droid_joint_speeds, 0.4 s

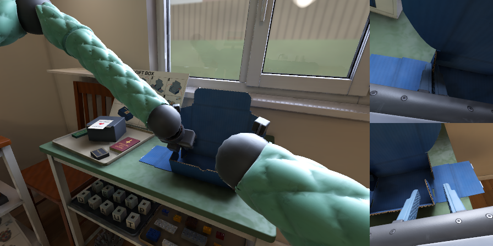R joints 88 76 -93 133 38 -55 64, 711 -339 847, 80 13 -59, 17 -98 2, 48. L joints 115 8 -124 106 60 -69 117, 790 -114 802, 69 10 -72, 14 -99 0, 2. Torso joints 466. Base. Camera 306 -401 1121, 80 48 -37, 52 -85 2

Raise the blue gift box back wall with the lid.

[0.04, 0.00, -0.07, 0.01, -0.08, -0.01, 0.12, 0.57, 0.00, 0.00, 0.00, 0.00, 0.00, 0.00, 0.00, 1.00, -0.002, 0.000, 0.000, 0.000]
